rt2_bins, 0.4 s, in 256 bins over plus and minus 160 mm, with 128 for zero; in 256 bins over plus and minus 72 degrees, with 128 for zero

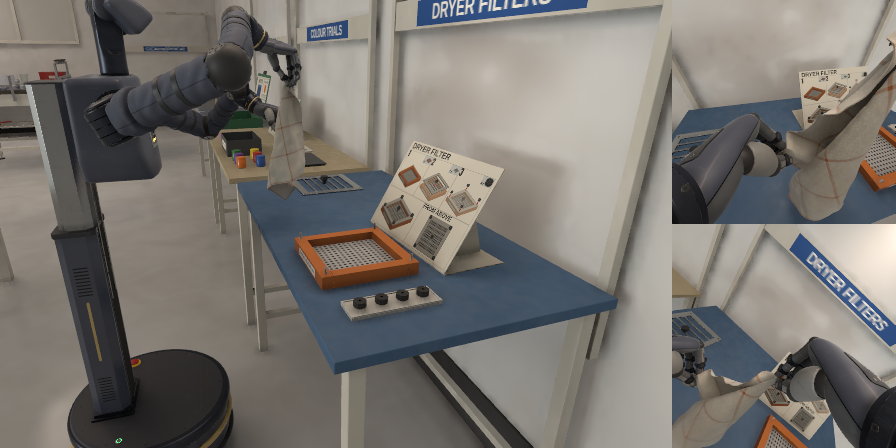R 522 -45 1314, 29 8 -95, 92 27 30, 0, tips 14 42 124, 21 53 126, 2 46 125, -12 47 122, -28 49 109. L 515 79 1137, 13 -61 -78, -99 -11 -8, 0, tips 14 -43 125, 22 -50 126, 4 -52 126, -13 -47 122, -28 -48 110. Base. Camera 265 -1396 1388, 27 90 -36, 96 -28 0

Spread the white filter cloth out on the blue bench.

0 106 112 89 127 132 123 254 128 128 128 128 128 128 128 128 128 128 128 128 128 128 128 104 162 145 156 125 129 255 128 128 128 128 128 128 128 128 128 128 128 128 128 128 128 128 128 128
